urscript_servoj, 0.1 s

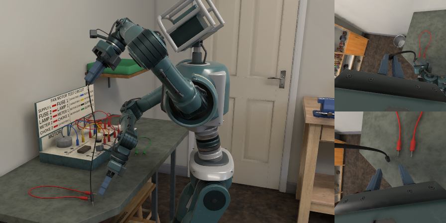R joints 61 -6 -98 91 31 -73 101, 372 183 55, 42 31 -85, 13 -95 -28, 47. L joints 149 47 -105 123 99 -106 47, 381 244 489, 53 40 -75, -14 -83 -54, 11. Torso joints 462. Base. Camera 62 1368 701, 6 -96 -27, -100 -6 1
servoj([1.0569, -0.0965, -1.7142, 1.5840, 0.5420, -1.2689, 1.7655]) # right
rq_move(146) # right
servoj([2.6065, 0.8170, -1.8368, 2.1476, 1.7198, -1.8510, 0.8253]) # left
rq_move(228) # left
set_torso([0.462])
set_base([0.000, 0.000, 0.0000])

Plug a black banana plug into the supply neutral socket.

servoj([1.0340, -0.1201, -1.6971, 1.4876, 0.5510, -1.2082, 1.7664]) # right
rq_move(176) # right
servoj([2.6073, 0.8169, -1.8361, 2.1467, 1.7205, -1.8514, 0.8245]) # left
rq_move(254) # left
